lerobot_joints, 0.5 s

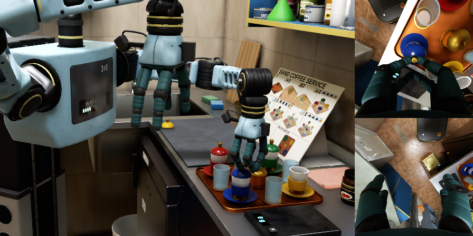R joints 149 52 -123 99 125 -102 -50, 423 -267 334, 0 0 -100, 0 100 0, 112, tips 19 -66 131, 19 66 131, -19 66 131, -19 -66 131. L joints 82 32 -78 91 -97 98 126, 504 116 112, 0 0 -100, 37 93 0, 7, tips 18 13 130, 19 -11 131, -19 -6 130, -19 6 130. Torso joints 734. Base. Camera 709 -939 526, -35 90 -27, 93 37 3
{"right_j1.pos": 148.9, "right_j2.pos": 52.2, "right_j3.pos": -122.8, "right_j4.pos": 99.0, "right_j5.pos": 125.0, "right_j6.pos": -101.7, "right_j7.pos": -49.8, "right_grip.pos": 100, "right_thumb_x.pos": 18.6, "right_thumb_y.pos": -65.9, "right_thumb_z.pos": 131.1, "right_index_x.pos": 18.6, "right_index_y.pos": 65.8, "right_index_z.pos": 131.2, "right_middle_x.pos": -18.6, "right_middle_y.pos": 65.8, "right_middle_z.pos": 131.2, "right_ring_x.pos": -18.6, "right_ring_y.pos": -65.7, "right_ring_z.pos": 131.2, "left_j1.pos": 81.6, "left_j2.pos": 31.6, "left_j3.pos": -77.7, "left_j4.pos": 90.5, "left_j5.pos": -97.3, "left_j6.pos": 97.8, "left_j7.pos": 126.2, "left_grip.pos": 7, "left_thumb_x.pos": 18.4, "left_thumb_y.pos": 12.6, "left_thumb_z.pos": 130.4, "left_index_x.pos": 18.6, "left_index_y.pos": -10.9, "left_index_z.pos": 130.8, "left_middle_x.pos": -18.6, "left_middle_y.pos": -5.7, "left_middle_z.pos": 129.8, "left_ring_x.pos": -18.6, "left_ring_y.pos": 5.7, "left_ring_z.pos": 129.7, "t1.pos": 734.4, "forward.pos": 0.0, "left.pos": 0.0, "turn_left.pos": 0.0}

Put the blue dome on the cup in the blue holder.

{"right_j1.pos": 148.8, "right_j2.pos": 52.2, "right_j3.pos": -122.8, "right_j4.pos": 98.9, "right_j5.pos": 125.0, "right_j6.pos": -101.7, "right_j7.pos": -49.8, "right_grip.pos": 100, "right_thumb_x.pos": 18.6, "right_thumb_y.pos": -65.8, "right_thumb_z.pos": 131.2, "right_index_x.pos": 18.6, "right_index_y.pos": 65.7, "right_index_z.pos": 131.2, "right_middle_x.pos": -18.6, "right_middle_y.pos": 65.7, "right_middle_z.pos": 131.2, "right_ring_x.pos": -18.6, "right_ring_y.pos": -65.7, "right_ring_z.pos": 131.2, "left_j1.pos": 81.5, "left_j2.pos": 31.6, "left_j3.pos": -77.8, "left_j4.pos": 90.5, "left_j5.pos": -97.3, "left_j6.pos": 97.8, "left_j7.pos": 125.6, "left_grip.pos": 11, "left_thumb_x.pos": 18.5, "left_thumb_y.pos": 16.0, "left_thumb_z.pos": 130.6, "left_index_x.pos": 18.6, "left_index_y.pos": -14.3, "left_index_z.pos": 130.8, "left_middle_x.pos": -18.6, "left_middle_y.pos": -9.0, "left_middle_z.pos": 130.0, "left_ring_x.pos": -18.6, "left_ring_y.pos": 9.3, "left_ring_z.pos": 129.9, "t1.pos": 734.3, "forward.pos": 0.1, "left.pos": 0.0, "turn_left.pos": 0.0}
